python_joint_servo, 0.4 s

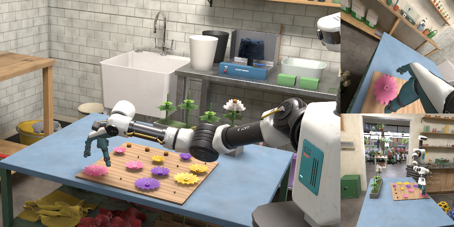R joints 36 50 50 21 -63 31, 457 -739 962, 1 -1 -100, 54 -84 1, 96, tips 15 -10 124, 24 102 125, 6 104 125, -10 40 66, -22 39 59. Torso joints 391. Base. Camera 700 917 1702, -28 -91 -32, -96 27 6
arm.servo_j([0.635, 0.878, 0.878, 0.361, -1.103, 0.536])
arm.gripper.move(0.096)
arm.move_thumb(0.015, -0.010, 0.124)
arm.move_index(0.024, 0.102, 0.125)
arm.move_middle(0.006, 0.104, 0.125)
arm.move_ring(-0.010, 0.040, 0.066)
arm.move_little(-0.022, 0.039, 0.059)
torso.move(0.391)
base.move(0.000, 0.000, 0.000)

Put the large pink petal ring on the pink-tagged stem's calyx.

arm.servo_j([0.650, 0.868, 0.863, 0.348, -1.100, 0.531])
arm.move_thumb(0.016, -0.009, 0.124)
arm.move_index(0.024, 0.103, 0.125)
arm.move_ring(-0.010, 0.040, 0.065)
arm.move_little(-0.021, 0.039, 0.059)
base.move(-0.001, 0.000, 0.000)
